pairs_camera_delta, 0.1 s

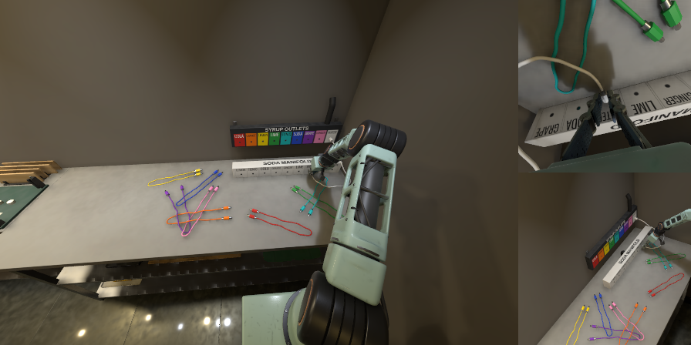R 315 -3 1025, -4 28 96, -100 5 -5, 15. Base. Head -4 44. Camera 757, 0 -72 -69

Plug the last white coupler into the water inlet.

position x=-1 y=-12 z=+7 rotation rx=+1.5 ry=+0.4 rz=+0.3 grip=-15 | base forward=+0 left=+0 turn_left=+0.0 | head pan=+0.2 tilt=+0.1
